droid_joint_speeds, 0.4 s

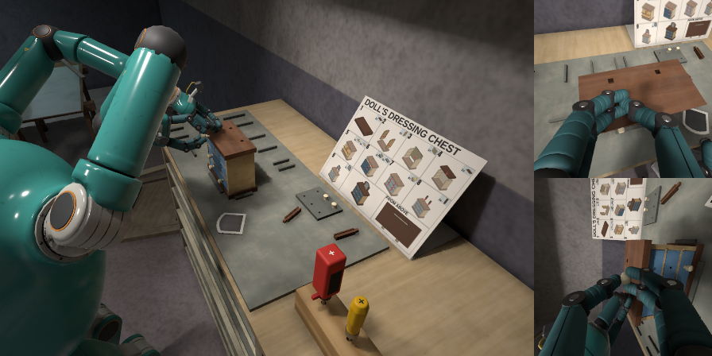R joints 159 30 -113 126 77 -107 -36, 478 -94 228, 79 -53 -30, -33 5 -94, 3, tips 0 -10 145, 12 12 146, -12 7 146. L joints 141 54 -101 108 -103 38 -35, 577 -58 198, 52 -50 -69, -69 -72 0, 0, tips 0 3 143, 12 -1 145, -12 1 144. Torso joints 380. Base. Camera -87 -716 689, 66 46 -60, 57 -82 0

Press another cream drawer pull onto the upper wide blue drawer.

[-0.25, -0.83, -0.56, -0.19, -0.08, -0.02, -0.65, 1.00, 0.000, 0.000, 0.000, 0.000, 0.000, 0.000, 0.000, 0.000, 0.000, 0.01, 0.00, 0.00, 0.00, 0.00, 0.00, 0.00, 1.00, 0.000, 0.000, 0.000, 0.000, 0.000, 0.000, 0.000, 0.000, 0.000, -0.003, 0.000, 0.000, 0.000]
